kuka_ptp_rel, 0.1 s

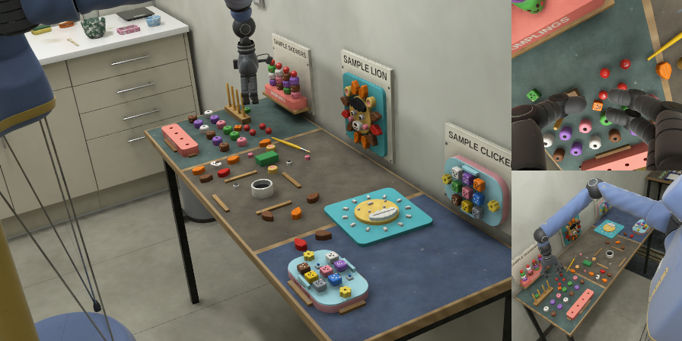R joints 94 34 -117 87 -66 5 -79, 835 -242 903, -1 1 -100, -73 -68 0, 27, tips 0 -25 158, 15 24 160, -15 24 160. Torso joints 820. Base. Camera -620 -1880 1735, 59 67 -45, 71 -70 -11

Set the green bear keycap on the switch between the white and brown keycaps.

PTP_REL {A1 0.48, A2 -3.04, A3 -0.53, A4 -2.53, A5 0.07, A6 1.46, A7 -6.40}
GRIP(27.1)
SET_torso({t1 -2.3})
